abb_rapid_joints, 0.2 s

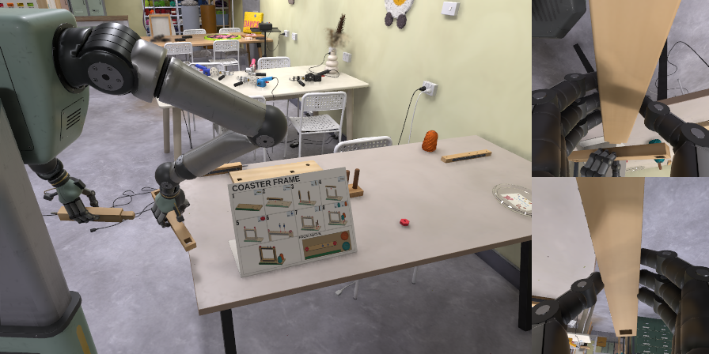R joints 23 65 -86 122 -4 -47 -34, 339 -213 873, 40 17 -90, -58 81 -11, 30, tips 0 -24 144, 23 24 146, 0 24 146, -23 24 146. L joints 66 38 -124 115 -20 -34 -39, 340 59 877, 16 -39 -91, 99 2 17, 30, tips 0 24 144, 23 -24 147, 0 -24 147, -23 -24 147. Torso joints 926. Base. Camera -658 -560 1594, 87 3 -49, 3 -100 1
T_ROB_R: MoveAbsJ [23.0,64.8,-86.0,121.7,-3.8,-47.0,-33.7], vmax, fine, tool0;
T_ROB_R: g_MoveTo 30.2;
T_ROB_R: Set_thumb [0.0,-23.8,143.9];
T_ROB_R: Set_index [23.0,24.3,145.9];
T_ROB_R: Set_middle [0.0,24.1,145.9];
T_ROB_R: Set_ring [-23.0,24.0,146.0];
T_ROB_L: MoveAbsJ [66.1,38.0,-124.4,115.2,-19.8,-33.7,-39.0], vmax, fine, tool0;
T_ROB_L: g_MoveTo 30.4;
T_ROB_L: Set_thumb [0.0,24.2,144.3];
T_ROB_L: Set_index [23.0,-23.9,146.5];
T_ROB_L: Set_middle [0.0,-23.9,146.5];
T_ROB_L: Set_ring [-23.0,-24.0,146.5];
Set_torso [925.9];
Set_base [0.0,0.0,0.0];

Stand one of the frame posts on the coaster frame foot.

T_ROB_R: MoveAbsJ [23.0,64.9,-86.0,121.8,-3.8,-47.0,-33.6], vmax, fine, tool0;
T_ROB_R: g_MoveTo 15.3;
T_ROB_R: Set_thumb [0.0,-1.4,135.5];
T_ROB_R: Set_index [23.0,11.3,142.2];
T_ROB_R: Set_middle [0.0,11.0,142.0];
T_ROB_R: Set_ring [-23.0,10.9,142.1];
T_ROB_L: MoveAbsJ [66.2,38.0,-124.4,115.3,-19.8,-33.7,-38.9], vmax, fine, tool0;
T_ROB_L: g_MoveTo 15.7;
T_ROB_L: Set_thumb [0.0,5.2,137.3];
T_ROB_L: Set_index [23.0,-12.8,143.5];
T_ROB_L: Set_middle [0.0,-12.9,143.5];
T_ROB_L: Set_ring [-23.0,-13.0,143.5];
Set_base [44.7,10.7,-0.7];
